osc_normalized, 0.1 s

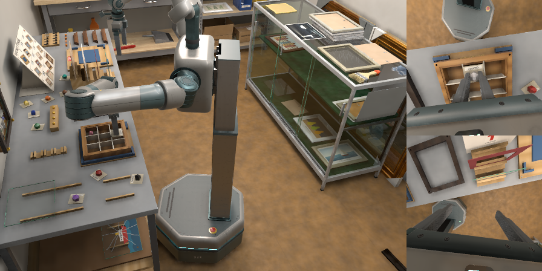R 481 -361 254, 0 0 -100, 0 -100 0, 128. L 415 161 71, 0 0 -100, -36 93 0, 24. Base. Camera -65 1553 1190, 3 -78 -63, -100 -5 2

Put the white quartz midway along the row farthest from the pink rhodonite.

[0.000, 0.000, 0.000, 0.000, 0.000, 0.000, -1.00, 0.001, -0.007, -0.013, 0.000, 0.000, 0.000, 1.00, 0.000, 0.000, 0.000]
